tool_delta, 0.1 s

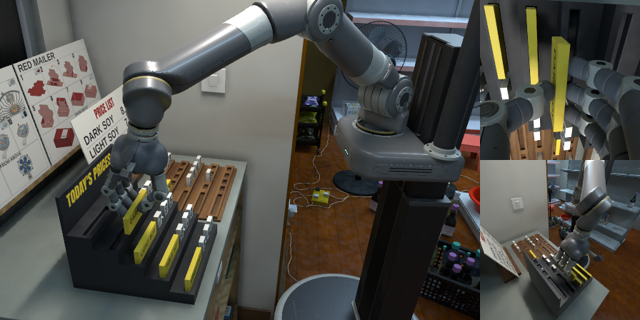R -213 499 740, -18 98 9, -97 -19 14, 9, tips 0 -17 176, 30 15 178, 0 15 178, -30 15 178. Base. Camera 1541, 2 46 89, 100 -4 0

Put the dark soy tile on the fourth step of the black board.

R522521506499499500491t500503500i500499500m500498500r500498499 B500500500
